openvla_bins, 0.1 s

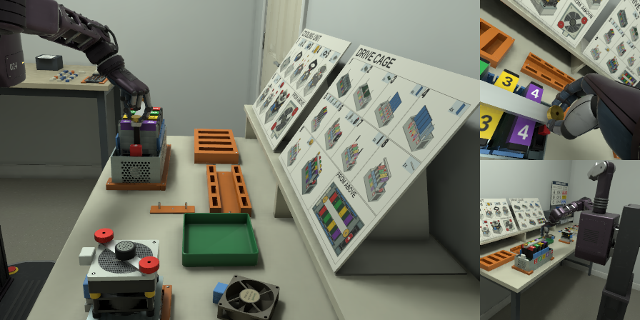R -255 -108 991, -7 92 38, 98 14 -16, 18, tips 12 24 104, 20 55 105, 5 55 105, -8 34 48, -18 34 44. Base. Camera 458, 6 -93 -37

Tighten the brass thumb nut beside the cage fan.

128 128 127 124 165 142 10 128 128 128 128 128 128 128 128 128 128 128 128 128 128 128 128 128 128
